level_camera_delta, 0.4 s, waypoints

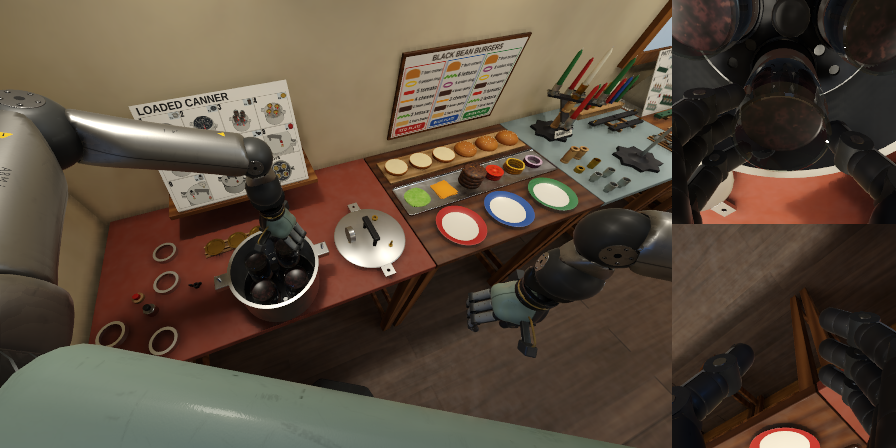R 340 582 174, 0 100 1, -98 -1 22, 45, tips 0 -30 145, 23 32 147, 0 32 147, -23 33 147. L -148 630 407, 2 100 6, -92 0 40, 59, tips 0 37 144, 23 -34 147, 0 -40 147, -23 -30 146. Base. Camera 1591, 0 80 60, 100 0 0

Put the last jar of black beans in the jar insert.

R500500500500500500501t500500500i500500500m500500499r500501500 L501518500500500500485t500475494i500513498m500521497r500507499 B500500500
